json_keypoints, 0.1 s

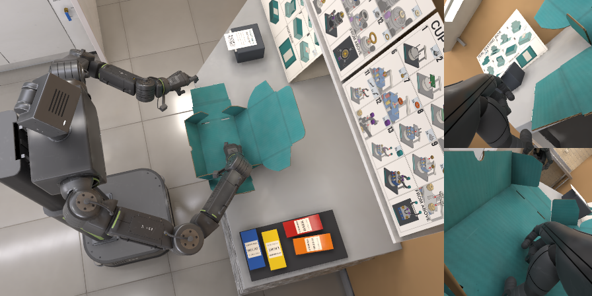R 526 -49 1, 1 -1 -100, 3 100 -1, 31, tips 13 10 91, 13 69 91, 5 37 62, -8 33 56, -18 33 50. L 444 261 33, 44 12 -89, -85 -26 -46, 32, tips 13 -9 91, 13 -70 91, 5 -37 63, -8 -34 56, -18 -33 50. Base. Camera 395 -561 1534, 7 34 -94, 97 -23 -1
{"right": {"points": [523.9, -47.0, 120.9, 524.9, -73.9, 1.3, 526.5, -23.3, 0.6], "thumb": [12.6, 9.8, 90.8], "index": [12.8, 69.3, 91.0], "middle": [5.1, 36.8, 62.3], "ring": [-8.4, 33.5, 55.6], "little": [-18.3, 32.8, 50.4]}, "left": {"points": [391.4, 246.4, 140.0, 422.1, 254.6, 21.4, 466.1, 268.2, 45.1], "thumb": [12.8, -9.0, 90.9], "index": [12.6, -70.2, 91.3], "middle": [5.3, -36.7, 62.8], "ring": [-8.3, -33.6, 55.7], "little": [-18.0, -32.8, 50.5]}, "base": [0.0, 0.0, 0.000]}

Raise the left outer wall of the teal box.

{"right": {"points": [523.5, -47.0, 105.3, 523.5, -79.5, -13.4, 525.1, -24.8, -15.7], "thumb": [12.7, 7.5, 90.2], "index": [11.8, 73.6, 96.1], "middle": [4.9, 36.8, 62.6], "ring": [-8.5, 33.6, 55.9], "little": [-18.1, 32.9, 50.5]}, "left": {"points": [390.0, 239.8, 106.1, 428.2, 257.7, -9.2, 467.9, 276.5, 18.6], "index": [12.5, -70.2, 91.3], "middle": [5.2, -36.7, 62.8], "ring": [-8.3, -33.7, 55.7], "little": [-17.6, -32.8, 50.8]}, "base": [0.0, 0.1, 0.000]}
